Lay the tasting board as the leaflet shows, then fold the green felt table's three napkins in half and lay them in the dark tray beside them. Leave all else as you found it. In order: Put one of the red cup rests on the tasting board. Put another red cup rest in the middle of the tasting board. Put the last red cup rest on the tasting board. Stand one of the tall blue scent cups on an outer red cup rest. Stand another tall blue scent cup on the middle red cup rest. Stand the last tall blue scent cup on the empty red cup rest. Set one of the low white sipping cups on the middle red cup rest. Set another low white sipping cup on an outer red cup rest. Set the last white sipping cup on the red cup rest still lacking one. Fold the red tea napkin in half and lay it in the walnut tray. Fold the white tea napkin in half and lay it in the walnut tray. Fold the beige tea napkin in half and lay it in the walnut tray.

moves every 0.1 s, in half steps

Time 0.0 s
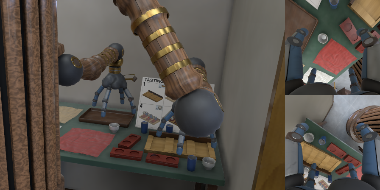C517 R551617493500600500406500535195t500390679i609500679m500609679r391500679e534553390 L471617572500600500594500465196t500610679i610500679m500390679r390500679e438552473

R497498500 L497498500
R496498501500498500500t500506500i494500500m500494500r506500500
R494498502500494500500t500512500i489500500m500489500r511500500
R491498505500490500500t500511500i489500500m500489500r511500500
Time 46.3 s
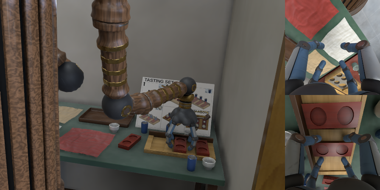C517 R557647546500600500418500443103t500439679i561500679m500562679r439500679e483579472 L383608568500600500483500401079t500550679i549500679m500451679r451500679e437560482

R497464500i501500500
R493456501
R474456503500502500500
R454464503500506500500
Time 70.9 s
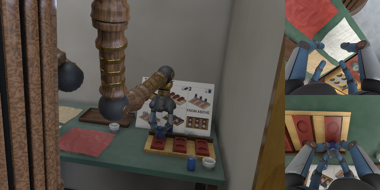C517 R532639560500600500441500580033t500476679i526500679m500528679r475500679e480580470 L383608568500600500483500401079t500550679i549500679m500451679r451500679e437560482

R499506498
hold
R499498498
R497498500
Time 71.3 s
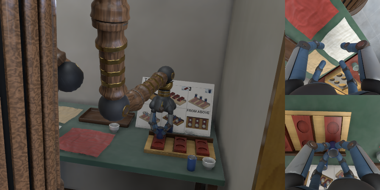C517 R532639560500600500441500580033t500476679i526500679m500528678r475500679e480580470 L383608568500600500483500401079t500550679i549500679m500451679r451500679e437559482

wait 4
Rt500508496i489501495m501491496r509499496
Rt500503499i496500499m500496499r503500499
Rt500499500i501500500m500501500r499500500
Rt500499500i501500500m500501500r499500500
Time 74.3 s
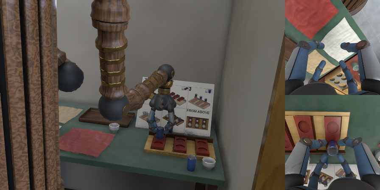C517 R532636560500600500441500581060t500460679i539500679m500540679r460500679e480580470 L383608568500600500483500401079t500550679i549500679m500451679r451500679e437560482

R500458503
R505454509
R513466523
R519482536
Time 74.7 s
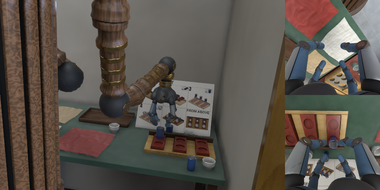C517 R534627562500600500441500581060t500460679i539500679m500540679r460500679e480578475 L383608568500600500483500401079t500550679i549500679m500451679r451500679e437559482

R523492541
R524496542
R524498542
R524498542
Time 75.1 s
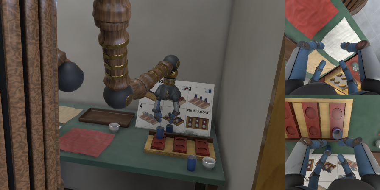C517 R539627572499600499441500581060t500460679i539500679m500540679r460500679e483573486 L383608568500600500483500401079t500550679i549500679m500451679r451500679e437560482

R524496542
R524498542
R524504540
R520512535e511472540
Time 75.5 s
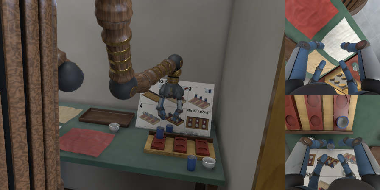C517 R545627582499600499441500581060t500460679i539500679m500540679r460500679e487567496 L383608568500600500483500401079t500550679i549500679m500451679r451500679e437559482

R512520521
R502526509
R500526500
R497516497
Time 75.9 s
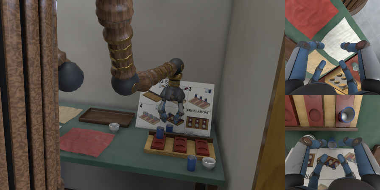C517 R547633585499600499441500581060t500460679i539500679m500540679r460500679e488565499 L383608568500600500483500401079t500550679i549500679m500451679r451500679e437559482

R497508497
hold
hold
hold
R497500500
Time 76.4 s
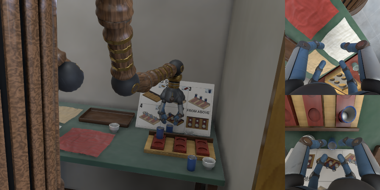C517 R547634585500600500441500581060t500460679i539500679m500540679r460500679e488565498 L383608568500600500483500401079t500550679i549500679m500451679r451500679e437559482

R497504500
R499510498
R500514497
R499518498
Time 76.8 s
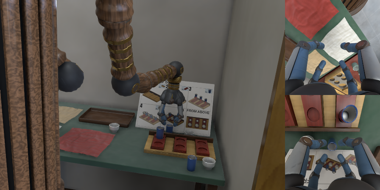C517 R547637585500600500441500581060t500460679i539500679m500540679r460500679e488565498 L383608568500600500483500401079t500550679i549500679m500451679r451500679e437559482

R497520497
R497522497
R499522498502500499500
R499518498
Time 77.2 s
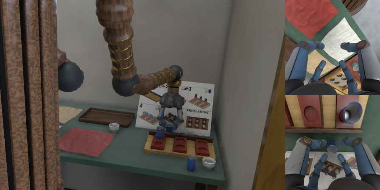C517 R546642585500600500441500581060t500460679i539500679m500540679r460500679e488565498 L383608568500600500483500401079t500550679i549500679m500451679r451500679e437559482

R497514497
R499510498
R499508498
hold
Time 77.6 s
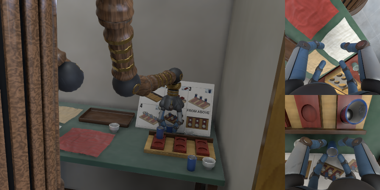C517 R547645585500600500441500581060t500460679i539500679m500540679r460500679e489566498 L383608568500600500483500401079t500550679i549500679m500451679r451500679e437559482

hold
hold
Rt500505500i496500500m500496500r506500500
hold
Rt500505500i496500500m500495500r506500500
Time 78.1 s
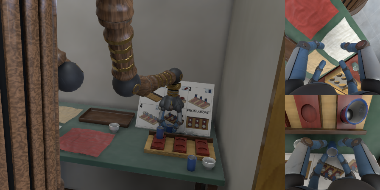C517 R547645585500600500441500581054t500464679i537500679m500537679r464500679e489566497 L383608568500600500483500401079t500550679i549500679m500451679r451500679e437559482

Rt500505500i496500500m500495500r506500500
Rt500505500i496500500m500495500r506500500
Rt500505500i496500500m500495500r506500500
Rt500505500i495500500m500495500r506500500
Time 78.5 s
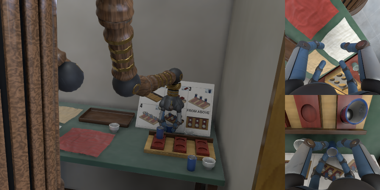C517 R547645585500600500441500581042t500470679i532500679m500532679r471500679e489566497 L383608568500600500483500401079t500550679i549500679m500451679r451500679e437559482

Rt500505500i495500500m500495500r506500500
Rt500505500i495500500m500495500r506500499
Rt500503500i495500500m500495500r507500499
Rt500502499i498500499m500498499r504500498
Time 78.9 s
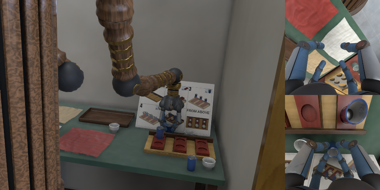C517 R547645585500600500441500581034t500474680i528500680m500528680r475500680e489566497 L383608568500600500483500401079t500550679i549500679m500451679r451500679e437559482

Rt500505497i494500497m500493496r508500496
Rt500508495i490500494m500489494r512500493
Rt500509495i488500494m500488494r513500493
Rt500507497i490500496m500490496r511500495
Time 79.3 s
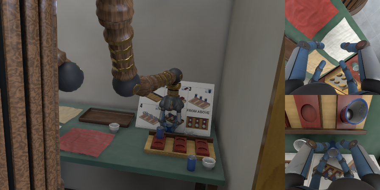C517 R547645585500600500441500581033t500475678i528500678m500527678r476500679e489566497 L383608568500600500483500401079t500550679i549500679m500451679r451500679e437559482

Rt500505498i492500497m499492497r508500497
hold
Rr509500496
Rm500492496
hold
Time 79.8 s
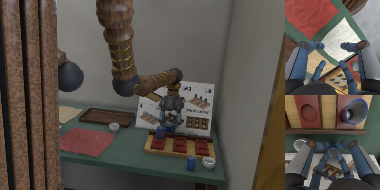C517 R547645585500600500441500581033t500474679i528500679m500527679r476500679e489566497 L383608568500600500483500401079t500550679i549500679m500451679r451500679e437559482

hold
hold
hold
hold
R499490498
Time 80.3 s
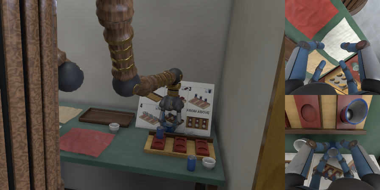C517 R547645585500600500441500581033t500474679i528500679m500527679r476500679e489566497 L383608568500600500483500401079t500550679i549500679m500451679r451500679e437559482

R497482497
R497474497
R499466498
R499458498
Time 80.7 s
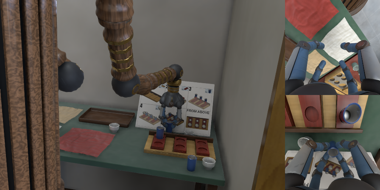C517 R547639585500600500441500581033t500474679i528500679m500527679r476500679e488566497 L383608568500600500483500401079t500550679i549500679m500451679r451500679e437559482

R497452497
R501454489
R507460479
R511474466t500507497i490500496m499490496r511500495
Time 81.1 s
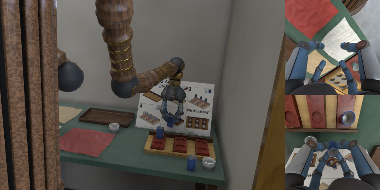C517 R548630582500600501441500581033t500474679i528500679m500527679r476500679e488567496 L383608568500600500483500401079t500550679i549500679m500451679r451500679e437559482

R513486456t500508496i489500495m499489495r512500494
R515494452e498512481
R517496453
R515498455t500506497i490500496m500490496r511500495
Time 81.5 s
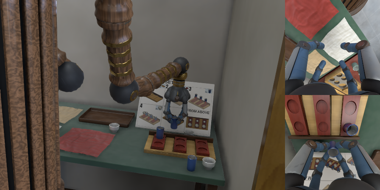C517 R551629572500600501441499581033t500475678i528500678m500527679r476500679e487570490 L383608568500600500483500401079t500550679i549500679m500451679r451500679e437559482

R517500453t500505498i492500497m500492497r509500496
R514500453
R514498453i492500496
R515498452m499492496
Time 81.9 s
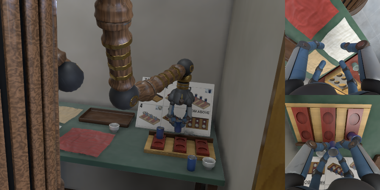C517 R555629562500600501441500581033t500474679i528500679m500527679r476500679e488574484 L383608568500600500483500401079t500550679i549500679m500451679r451500679e437559482

R515500455
R511508463
R508514475
R503518488
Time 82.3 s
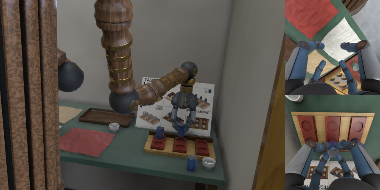C517 R558632555500600501441500581033t500474679i528500678m500527678r476500679e488576478 L383608568500600500483500401079t500550679i549500679m500451679r451500679e437559482

R499514496
R496506498499500498500
hold
R497498500
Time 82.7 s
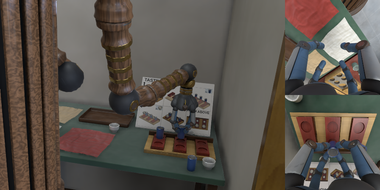C517 R558633555500600500441500581033t500474679i528500678m500527678r476500679e488576478 L383608568500600500483500401079t500550679i549500679m500451679r451500679e437559482

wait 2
R499500498
R499504498
R499506498
R498506501
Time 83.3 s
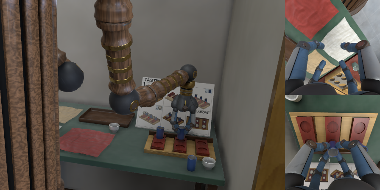C517 R558635555500600500441500581033t500474679i528500678m500527678r476500679e488576478 L383608568500600500483500401079t500550679i549500679m500451679r451500679e437559482

R497506500501500502500
R497504500
R499504498
R499506498
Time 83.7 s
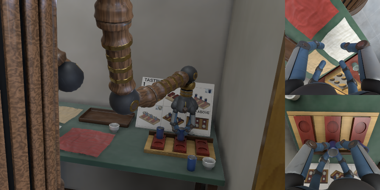C517 R558636555500600500441500581033t500474679i528500678m500527678r476500679e488576478 L383608568500600500483500401079t500550679i549500679m500451679r451500679e437559482

R499506498
R499506498i492499497m500492497
R497504500
R496504498
